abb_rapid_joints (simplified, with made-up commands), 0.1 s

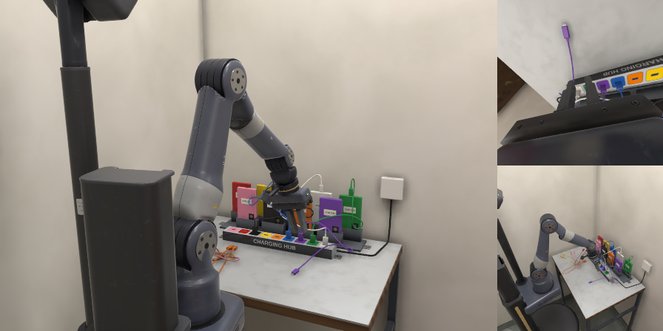R joints 20 27 100 -16 43 9, 454 -185 109, 13 -25 -96, 31 93 -20, 21. Torso joints 494. Base. Camera -803 -391 590, 94 27 -22, 27 -96 -1
MoveAbsJ [19.7,26.6,100.0,-16.2,42.6,8.5], v10, fine, tool0;
g_MoveTo 20.6;
Set_torso [494.5];
Set_base [0.0,0.0,0.0];

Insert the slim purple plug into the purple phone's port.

MoveAbsJ [21.7,31.6,91.0,-11.7,58.8,5.3], v400, fine, tool0;
Set_base [-0.1,-0.1,0.0];
